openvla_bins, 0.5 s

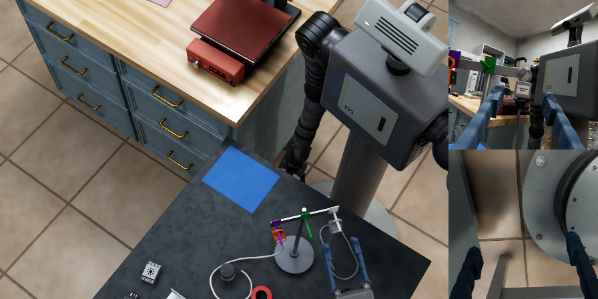R 266 139 2467, -7 55 83, 86 45 -23, 124. L 295 246 1506, -22 -97 7, 97 -21 8, 58. Camera 2517, -3 -48 -87

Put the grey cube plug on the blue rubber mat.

128 128 128 128 128 128 255 120 95 131 123 128 128 119
